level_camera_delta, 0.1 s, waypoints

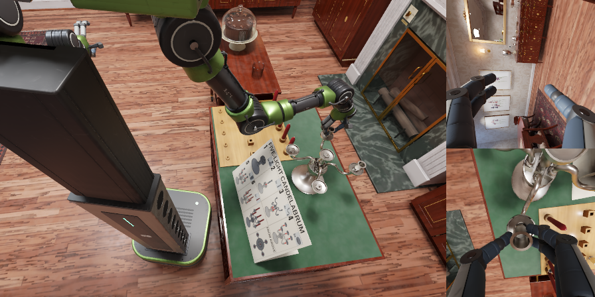R 493 797 600, -2 100 -5, -99 -3 -10, 20, tips 0 -20 144, 12 17 146, -12 17 146. L -559 585 926, -12 18 98, 2 98 -18, 80, tips 0 49 146, 12 -48 147, -12 -48 147. Base. Camera 1817, 2 85 53, 100 -2 0

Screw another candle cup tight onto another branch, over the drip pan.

R500500499501556497484t500524488i500479491m500481492 L499500500499500501501t500500500i500500500m500500500 B500500500
